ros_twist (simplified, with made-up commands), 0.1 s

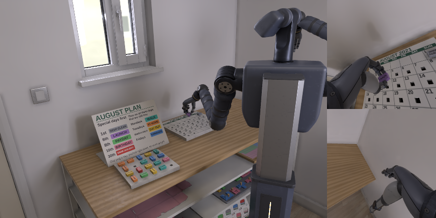R 613 -54 517, 0 0 -100, 100 0 0, 96, tips 15 -12 123, 21 106 124, 4 106 125, -13 107 122, -28 104 102. L 503 557 109, 0 6 -100, -21 -98 -6, 17, tips 15 -30 124, 24 -63 125, 6 -62 125, -10 -43 56, -22 -42 51. Base. Camera -1073 45 745, 86 39 -34, 39 -92 -6

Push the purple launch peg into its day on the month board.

right_twist: {linear: {x: 0.000, y: 0.000, z: 0.000}, angular: {x: 0.00, y: 0.00, z: 0.00}}
right_gripper: {position: 0.096}
right_thumb: {thumb_x: 0.000, thumb_y: 0.000, thumb_z: 0.000}
right_index: {index_x: 0.000, index_y: 0.000, index_z: 0.000}
right_middle: {middle_x: 0.000, middle_y: 0.000, middle_z: 0.000}
right_ring: {ring_x: 0.000, ring_y: 0.000, ring_z: 0.000}
right_little: {little_x: 0.000, little_y: 0.000, little_z: 0.000}
left_twist: {linear: {x: 0.179, y: -0.031, z: -0.077}, angular: {x: 0.06, y: -0.02, z: -0.76}}
left_gripper: {position: 0.002}
left_thumb: {thumb_x: 0.000, thumb_y: 0.010, thumb_z: 0.000}
left_index: {index_x: 0.000, index_y: 0.000, index_z: 0.000}
left_middle: {middle_x: 0.000, middle_y: 0.000, middle_z: 0.000}
left_ring: {ring_x: 0.000, ring_y: 0.000, ring_z: 0.000}
left_little: {little_x: 0.000, little_y: 0.000, little_z: 0.000}
cmd_vel: {linear: {x: 0.000, y: 0.000}, angular: {z: 0.00}}
